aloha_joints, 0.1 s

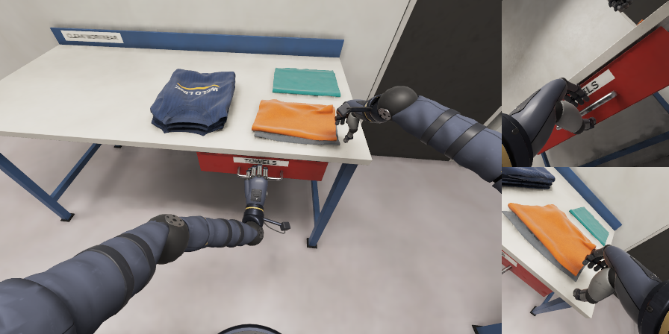R joints 74 42 -77 80 54 -50 35, 707 -220 902, 14 3 -99, 97 18 15, 55, tips 15 12 125, 21 82 125, 4 82 126, -13 82 121, -27 85 110. L joints 47 -2 -116 37 -49 -76 145, 662 17 703, 90 -2 -43, -43 0 -90, 37, tips 15 -21 125, 21 -72 126, 4 -73 125, -12 -73 122, -28 -75 109. Torso joints 650. Base. Head 6 49. Camera 128 8 1358, 66 7 -75, 10 -100 0
[0.827, -0.028, -2.028, 0.654, -0.849, -1.323, 2.529, 0.38, 0.015, -0.021, 0.125, 0.021, -0.072, 0.126, 0.004, -0.073, 0.125, -0.012, -0.073, 0.122, -0.028, -0.075, 0.109, 1.296, 0.728, -1.351, 1.397, 0.941, -0.875, 0.615, 0.57, 0.015, 0.012, 0.125, 0.021, 0.082, 0.125, 0.004, 0.082, 0.126, -0.013, 0.082, 0.121, -0.027, 0.085, 0.110, 0.650, 0.000, 0.000, 0.000, 0.099, 0.849]

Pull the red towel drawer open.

[0.827, -0.028, -2.028, 0.655, -0.849, -1.323, 2.528, 0.31, 0.015, -0.027, 0.125, 0.021, -0.066, 0.126, 0.004, -0.068, 0.125, -0.012, -0.068, 0.122, -0.028, -0.071, 0.109, 1.296, 0.728, -1.351, 1.397, 0.941, -0.875, 0.615, 0.58, 0.015, 0.012, 0.125, 0.021, 0.081, 0.125, 0.004, 0.082, 0.126, -0.013, 0.082, 0.122, -0.027, 0.084, 0.110, 0.650, 0.000, 0.000, 0.000, 0.097, 0.850]
